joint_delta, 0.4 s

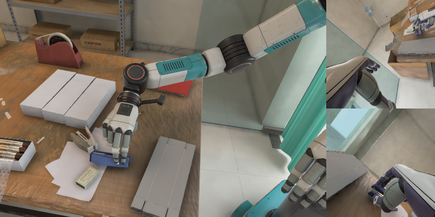R joints 25 36 -2 60 101 -60 -84, 590 -362 34, 38 33 -87, 61 62 50, 26, tips 15 25 121, 23 65 122, 7 68 122, -8 28 67, -17 30 58. L joints 18 -5 -45 130 -22 -115 32, 379 -41 168, 0 0 -100, -100 0 0, 93, tips 15 10 122, 21 -103 119, 4 -105 123, -13 -106 119, -28 -101 98. Torso joints 374. Camera 770 -9 525, -50 -59 -64, -80 60 8

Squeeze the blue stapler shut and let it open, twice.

R500457577400597435342484t503531487i498482495m499486494r500500497l500501499 L500500500500500500500500
